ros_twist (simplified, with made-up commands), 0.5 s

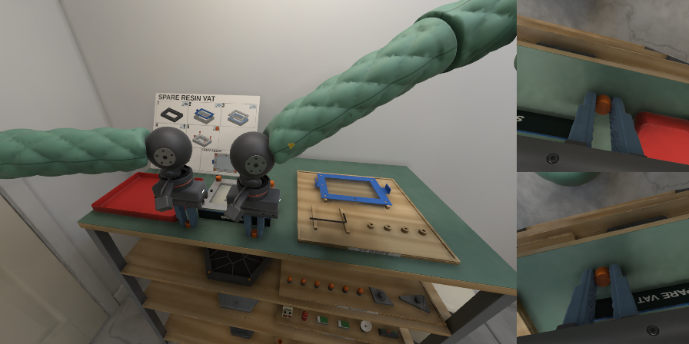R 470 -42 15, 0 0 -100, 30 96 0, 17. L 524 126 14, 0 0 -100, 29 96 0, 17. Base. Camera 150 -10 378, 85 -11 -51, -13 -99 0

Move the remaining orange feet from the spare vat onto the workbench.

right_twist: {linear: {x: 0.001, y: 0.002, z: 0.019}, angular: {x: 0.00, y: 0.00, z: 0.00}}
right_gripper: {position: 0.030}
left_twist: {linear: {x: 0.000, y: 0.001, z: 0.020}, angular: {x: 0.00, y: 0.00, z: 0.00}}
left_gripper: {position: 0.030}
cmd_vel: {linear: {x: 0.000, y: 0.000}, angular: {z: 0.000}}
